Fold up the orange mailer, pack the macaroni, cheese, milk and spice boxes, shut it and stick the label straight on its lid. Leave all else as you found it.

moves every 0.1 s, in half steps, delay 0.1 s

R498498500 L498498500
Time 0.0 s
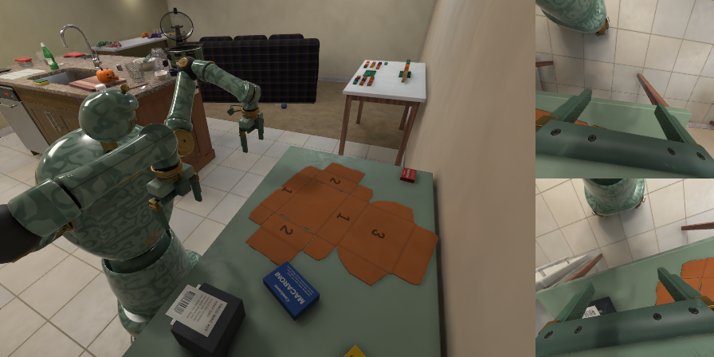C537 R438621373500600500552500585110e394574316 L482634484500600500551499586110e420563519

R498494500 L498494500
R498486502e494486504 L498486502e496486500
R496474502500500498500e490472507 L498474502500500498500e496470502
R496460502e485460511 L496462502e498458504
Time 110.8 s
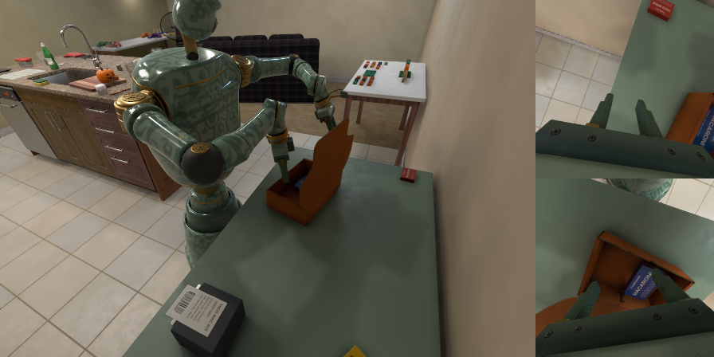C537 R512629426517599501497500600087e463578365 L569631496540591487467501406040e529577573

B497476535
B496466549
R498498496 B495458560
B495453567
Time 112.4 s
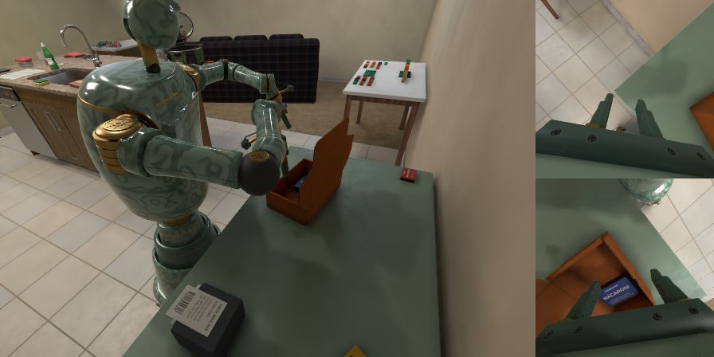C537 R505629432515599509448500586087e493578354 L521631521541591508518501402040e448577568

hold
R481500457500498500500
R463500416500494500500
R454500397500492500500
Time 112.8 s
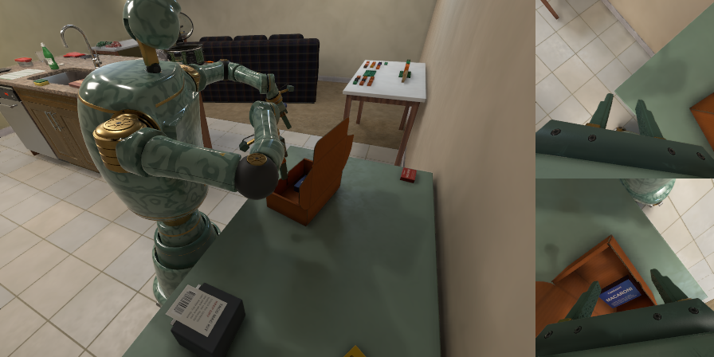C537 R502629423515598510447500585087e490577345 L521631521541591508518501402040e448577568

R452500397500492500500
R454500399500492502500e436508400
R454500399498492502500
R456502396498494500500
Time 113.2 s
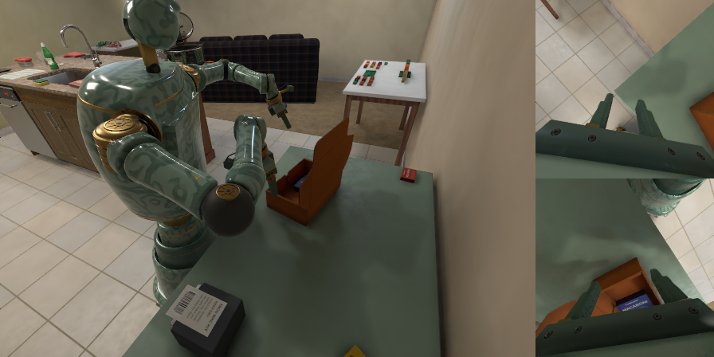C537 R492629401514598511442499581087e477578323 L521631521541591508518501402040e447577568

R462502394498494500500
R470500392498492502500
R480500391498492502500
R489502388500492500500
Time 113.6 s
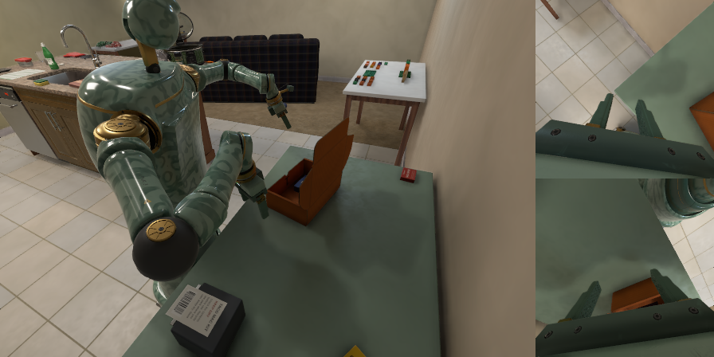C537 R486630379514598511438500578087e453577305 L521631521541591508518501402040e447577568

R495502388500494500500
R499502388498494500500
R500500392498492500500
R500500392498492500500
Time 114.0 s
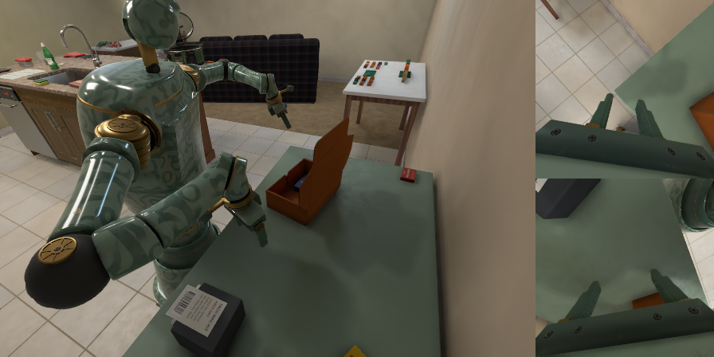C537 R486630355513598512434500575087e428571297 L521631521541591508518501402040e447577568

R500500390500494500500
R502502390500494500500
R502502390498492500500
R500502392498492500500
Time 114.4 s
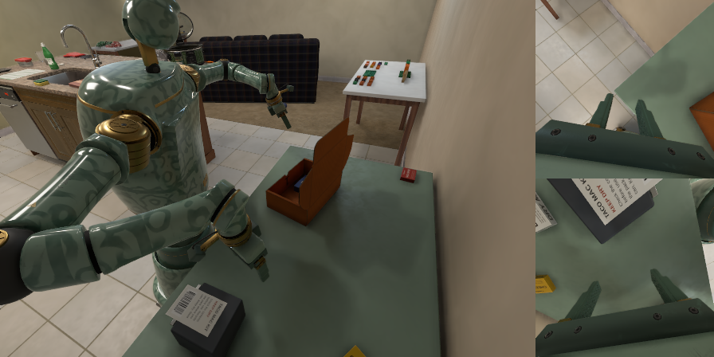C537 R486631328513598513430500571087e413566296 L521631521541591508518501402040e447577568

R500500392498492500500
R500500390500492500500e478502501
R502500390500492500500
R502502390498494500500
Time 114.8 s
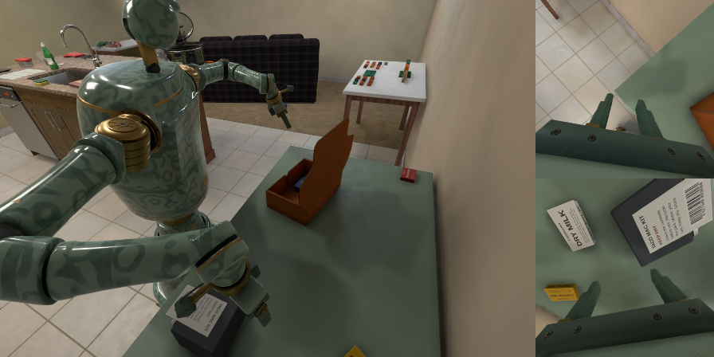C537 R486631307512598514426499568087e408565296 L521631521541591508518501402040e447576568

R500504392498494500500
R500510394498492500500
R500524404498492500500
R500558438
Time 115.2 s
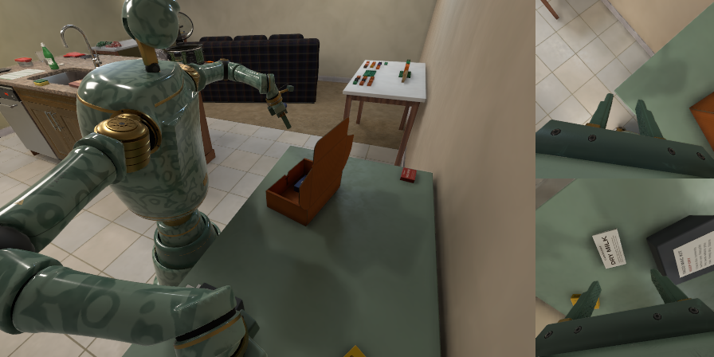C537 R486633285511598514423499564087e411566296 L521631521541591508518501402040e447577568

R500584474
R500572494
R500542500
R500516502
